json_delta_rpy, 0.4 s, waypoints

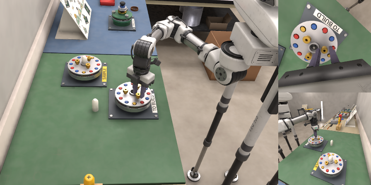R 616 8 954, 0 0 -100, -73 68 0, 29. Base. Camera 744 895 1729, -11 -75 -65, -99 7 8

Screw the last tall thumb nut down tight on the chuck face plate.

{"arm": {"position": {"x": 0.1, "y": -0.4, "z": -0.6}, "rotation": {"roll": 0.1, "pitch": 0.1, "yaw": 2.8}, "grip": 0.00}, "base": {"forward": -0.2, "left": -0.2, "turn_left": 0.0}}
